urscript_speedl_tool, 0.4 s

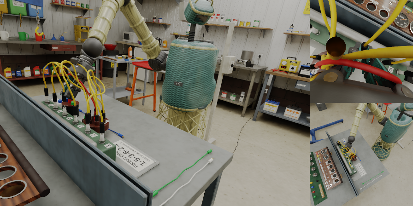R -335 286 795, -29 81 -51, -86 1 50, 13. Base. Camera 467, 4 34 94, 99 -11 0

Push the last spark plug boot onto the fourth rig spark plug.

speedl(in_tool([-0.022, 0.001, 0.032, -0.01, -0.01, 0.00]), a=5)
rq_move(254)
set_base([0.000, 0.000, 0.000])
